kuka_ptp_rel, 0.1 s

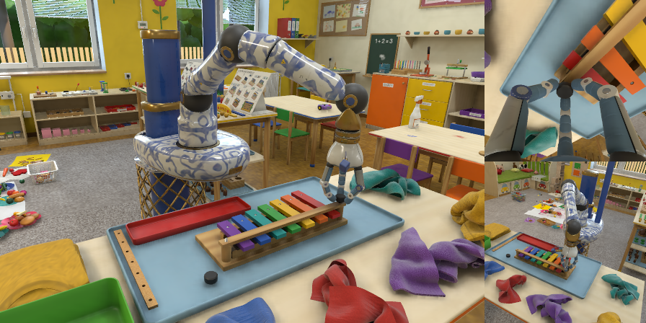R joints 16 54 39 75 -34 63 -155, 624 55 86, 0 0 -100, -100 -1 0, 26, tips 0 -21 147, 18 9 146, -18 11 147. Torso joints 464. Base. Camera 1041 -669 466, -70 63 -34, 67 74 1

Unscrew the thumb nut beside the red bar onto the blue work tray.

PTP_REL {A1 -1.07, A2 -0.72, A3 -2.20, A4 0.10, A5 1.97, A6 -0.64, A7 9.40}
GRIP(29.5)
SET_middle({middle_x -1.6, middle_y 0.5, middle_z 0.1})
